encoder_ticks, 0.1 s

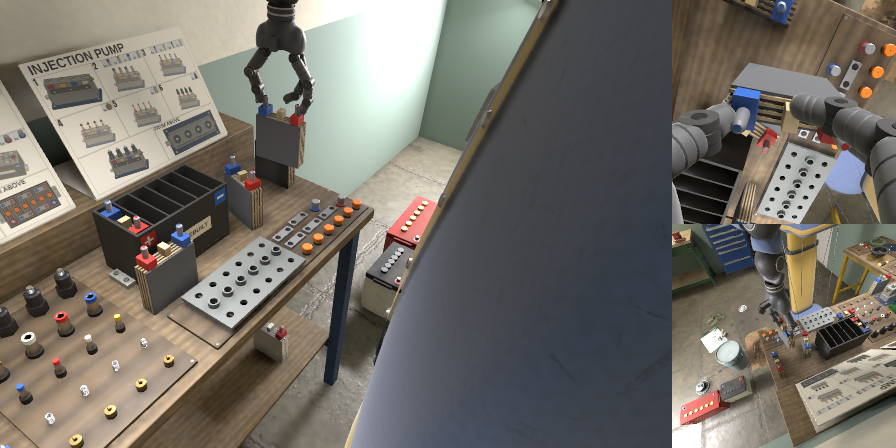R joints 110 72 -120 100 -78 4 -74, 671 -625 1119, 0 0 -100, -98 -19 0, 64, tips 0 -49 177, 15 13 172, -15 62 178. Torso joints 914. Base. Camera 133 282 1565, 29 -74 -61, -90 -43 9
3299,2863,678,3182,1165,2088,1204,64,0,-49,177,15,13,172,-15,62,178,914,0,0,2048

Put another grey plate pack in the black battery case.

3319,2834,690,3193,1137,2112,1252,49,0,-18,170,15,13,172,-15,17,172,915,0,0,2048
